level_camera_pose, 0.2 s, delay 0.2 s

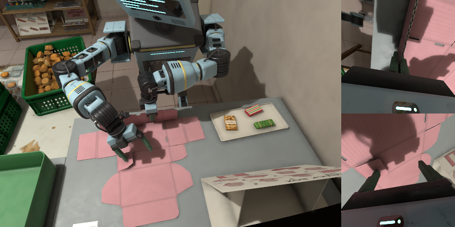R -149 756 439, 44 86 -24, 90 -42 15, 105. L -102 771 632, 0 100 0, 18 0 -98, 3. Base. Camera 808, -2 76 65, 100 2 0
R463689360544586476590458515105 L474693408500600500518500402003 B500500500

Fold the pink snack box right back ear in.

R464691360545586476589458515105 L475693408499600500517500401000
